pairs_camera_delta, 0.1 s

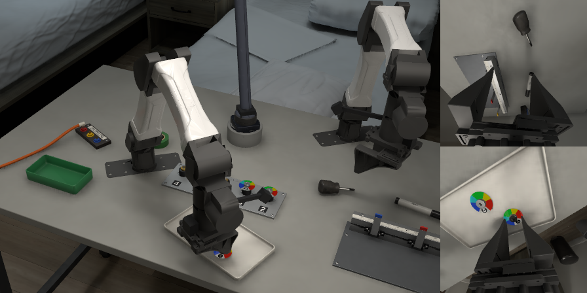R 8 212 1152, -3 81 58, 55 49 -67, 30. L 335 35 1228, -4 83 56, 66 -40 64, 75. Camera 861, 3 -82 -57

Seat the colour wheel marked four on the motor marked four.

R: position x=+0 y=+5 z=+4 | L: position x=+0 y=+0 z=+0 rotation rx=-0.1 ry=+0.0 rz=+0.0
